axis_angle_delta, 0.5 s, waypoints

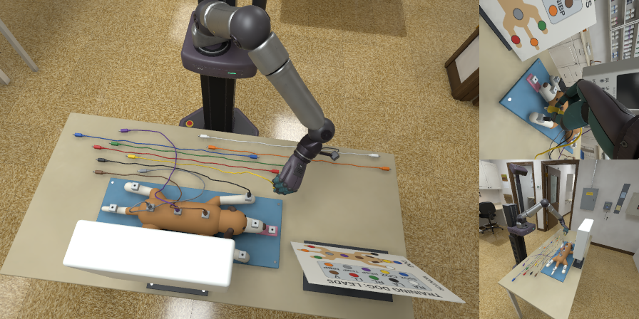R 552 289 159, 4 -51 -86, 100 -1 5, 2, tips 16 34 124, 16 58 125, 6 45 63, -10 43 56, -22 41 51. Base. Camera 920 159 1079, -44 0 -90, -12 99 5

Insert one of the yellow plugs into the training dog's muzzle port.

position: 10.3 -4.6 0.6; rotation: -1.00 -0.04 -0.03 22.2; gripper: 0.0; thumb: 0.2 1.7 -0.6; index: 0.3 -1.7 -0.7; middle: 0.0 0.0 0.1; ring: 0.0 0.0 0.0; little: 0.0 0.0 0.0
base: 0.0 0.0 0.0
